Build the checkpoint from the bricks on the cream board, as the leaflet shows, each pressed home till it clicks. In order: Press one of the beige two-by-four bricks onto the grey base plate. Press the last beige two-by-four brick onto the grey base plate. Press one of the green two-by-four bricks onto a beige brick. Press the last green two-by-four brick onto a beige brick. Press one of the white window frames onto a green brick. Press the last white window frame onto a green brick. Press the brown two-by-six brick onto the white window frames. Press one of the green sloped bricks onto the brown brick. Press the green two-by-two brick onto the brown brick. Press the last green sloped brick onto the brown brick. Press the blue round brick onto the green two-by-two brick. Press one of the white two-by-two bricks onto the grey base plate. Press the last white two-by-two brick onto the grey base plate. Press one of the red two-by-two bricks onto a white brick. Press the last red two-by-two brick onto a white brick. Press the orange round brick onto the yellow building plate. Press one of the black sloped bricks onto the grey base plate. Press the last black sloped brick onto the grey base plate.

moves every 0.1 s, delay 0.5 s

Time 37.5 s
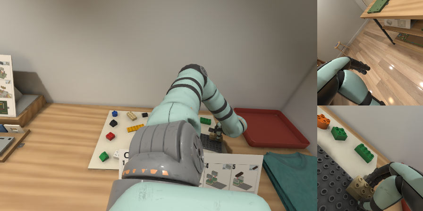C540 R585654383498600502528499596027t512519604i520558605m505558605e530560359 L426633197505600499599495489081t513510603i518411604m503411605e501633173 E416538

R499499498
R500499498
R501499499
R500499499
R499500499
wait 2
R499503499t503519495i499491498m499491497
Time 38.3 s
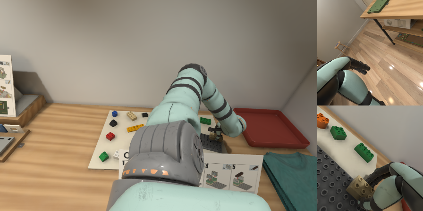C540 R586654383498600501528499596027t512519604i519558605m506559605e531560359 L426633197505600499599495489081t513510603i518411604m503411605e501633173 E416538

R499507499t504529489i499486495m499485494
R499510499t505534485i499483494m499483493
R499513499
R499513499
hold
R499510500
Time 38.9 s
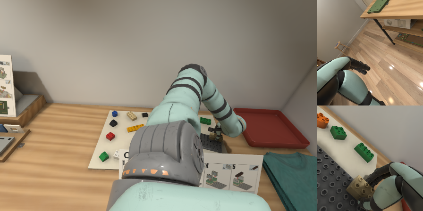C539 R586654384498600501528499596026t512520604i519558605m506558605e531561359 L427633197505600500599495489081t513510603i518411604m503411605e501633173 E416538

hold
R499509500t503526491i498487497m499487496
R499504499t501509498i499496499m500495499
R499499499500500500500t500499500i500501500m500501500
R500498499i500501500
Rt500498500i500501500m500501500
R499497499t500499500i500502500m500502500
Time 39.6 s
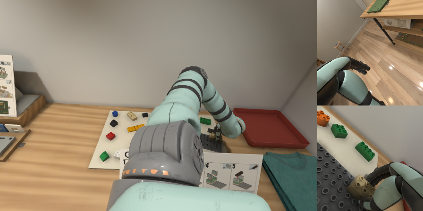C539 R586656384499600502528499596025t512520604i521558605m506558605e532562360 L427634197505600500599495489081t513510603i518411604m503411605e501633174 E416538

R499495499t500494500i500506500m500506500
R498488500i500506500m500506500
R493480501500499501500t501497500i500504500m499504500
R477477506500494501500t501494500i500507500m499507500
R460478512501490502500t501489500i500512500m500511500
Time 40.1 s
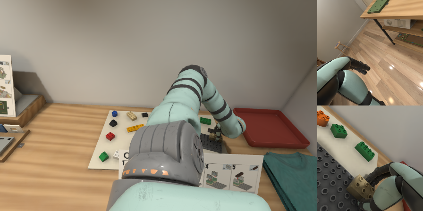C540 R586655383499600502529499596031t512517604i520560605m506561605e531561358 L426633197505600499599495489081t513510603i518411604m503411605e501633173 E416538

R448483515500487503500t500484500i500516500m500515500
R443489517500486503500t500487500m500512500
R441493518500485503500
R440495518500484504500
R440496518499484504500
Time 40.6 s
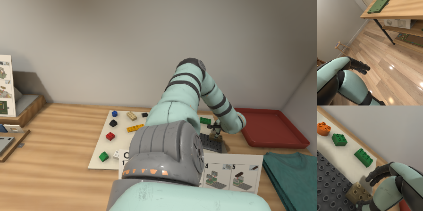C540 R579647385498600502523498597046t513511604i520569605m505569605e525551360 L426633197505600499599495489081t513510603i518411604m503411605e500633173 E416538

R440496518499485503500
R440496518500485503500
R441497518500485504500
R441498518499485504500
R441497518499485503500
